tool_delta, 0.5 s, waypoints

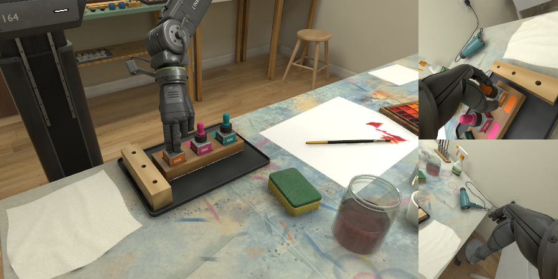R -298 93 315, 0 100 0, 63 0 -77, 81, tips 13 -10 103, 18 89 104, 3 90 105, -11 90 102, -24 88 86. L -79 359 505, -1 100 2, -19 -3 98, 35, tips 12 -16 104, 19 -63 105, 5 -64 105, -8 -34 54, -18 -33 49. Base. Camera 442, 0 57 82, 100 1 0

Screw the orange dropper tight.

R500500500 L499496500502502356501t500500500i500500500m500500500r500500501l500499501 B500500500
